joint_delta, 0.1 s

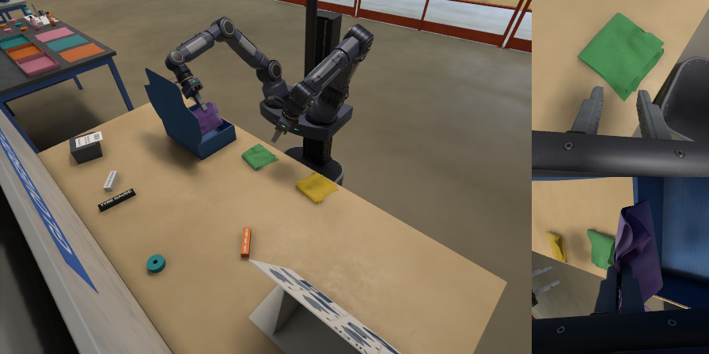R joints 2 35 5 61 17 80 5, 582 -133 998, 6 64 -76, -7 -76 -65, 3. L joints 12 18 13 92 2 61 -71, 497 195 940, 17 -43 -89, -93 -37 0, 36. Torso joints 388. Base. Camera 1246 828 1675, -52 -49 -70, -64 77 -6

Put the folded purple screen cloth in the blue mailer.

R502509500515501477490497 B500500500
